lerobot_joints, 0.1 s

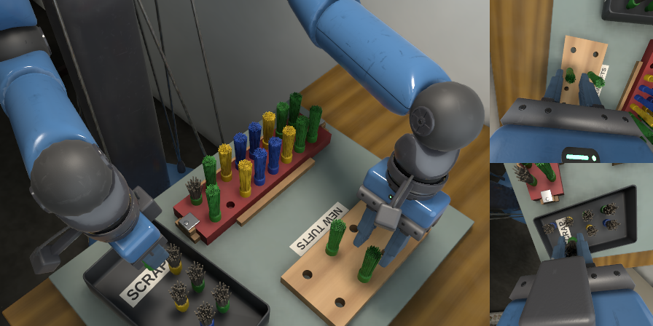R joints 12 -6 113 15 -111 -99, 387 -227 944, -1 24 -97, 100 4 0, 22. L joints -17 30 66 13 -91 110, 591 7 943, 1 -24 -97, -100 -4 0, 33. Torso joints 800. Base. Camera 717 -353 1549, -46 42 -78, 68 74 0
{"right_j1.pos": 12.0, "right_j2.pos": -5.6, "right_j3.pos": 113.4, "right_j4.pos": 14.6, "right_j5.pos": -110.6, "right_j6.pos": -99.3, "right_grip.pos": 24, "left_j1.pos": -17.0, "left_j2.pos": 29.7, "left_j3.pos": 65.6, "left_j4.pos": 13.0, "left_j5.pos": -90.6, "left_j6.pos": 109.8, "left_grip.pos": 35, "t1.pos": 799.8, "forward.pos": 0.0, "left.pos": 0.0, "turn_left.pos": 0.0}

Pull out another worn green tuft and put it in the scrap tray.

{"right_j1.pos": 11.8, "right_j2.pos": -5.9, "right_j3.pos": 110.6, "right_j4.pos": 14.3, "right_j5.pos": -107.7, "right_j6.pos": -99.9, "right_grip.pos": 0, "left_j1.pos": -17.0, "left_j2.pos": 30.0, "left_j3.pos": 62.6, "left_j4.pos": 13.0, "left_j5.pos": -88.0, "left_j6.pos": 109.2, "left_grip.pos": 35, "t1.pos": 799.7, "forward.pos": 0.0, "left.pos": 0.1, "turn_left.pos": 0.0}
